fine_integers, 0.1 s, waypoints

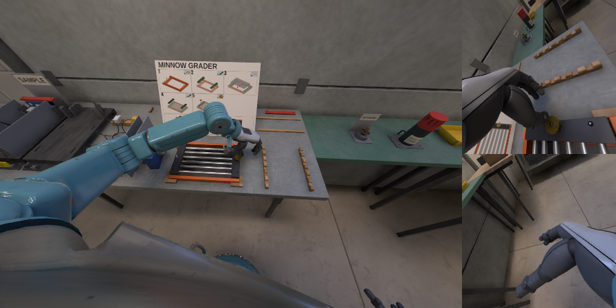R 212 -399 782, 84 22 -49, -1 -91 -42, 96, tips 15 -12 123, 21 106 124, 4 106 125. L 505 80 899, 1 0 -100, -66 75 -1, 35, tips 9 -26 123, 24 -75 126, 6 -76 126. Base. Head 18 52. Camera 135 24 1369, 58 19 -79, 32 -95 0
21245,-39857,78245,-24095,2978,-13208,9600,1501,-1201,12308,2122,10563,12425,403,10633,12533,50548,7962,89927,-11101,29312,-115,3496,932,-2595,12264,2360,-7546,12554,632,-7635,12575,0,0,0,3228,9093

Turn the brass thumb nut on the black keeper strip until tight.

21229,-39865,78285,-24087,2978,-13219,9600,1500,-1198,12308,2123,10560,12426,403,10630,12534,49098,8672,89780,-12469,28823,-77,4017,2031,-1978,12425,2407,-7552,12553,629,-7546,12570,-47,-41,4,3208,9091
